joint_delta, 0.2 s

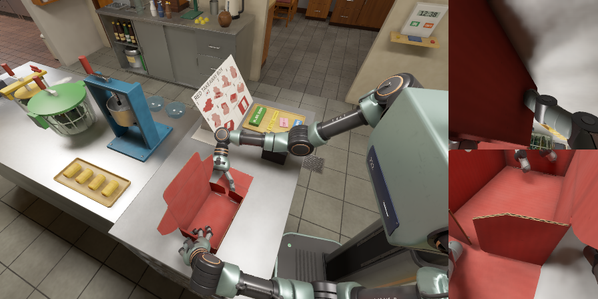R joints 34 4 51 63 -92 -11, 582 -70 20, -3 87 -49, 99 8 8, 126, tips 0 -72 145, 12 71 147, -12 71 146. L joints 20 3 87 34 -79 -125, 622 137 34, 43 -51 -74, 63 76 -15, 28, tips 0 8 144, 12 -65 147, -12 -9 144. Torso joints 737. Base. Camera 451 344 796, 14 -63 -76, -98 -20 -1

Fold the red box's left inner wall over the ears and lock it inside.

R496500502498508491486t500505501i500500499m500500500 L505532459599520457485t500486494i500500500m500517491 B500500500
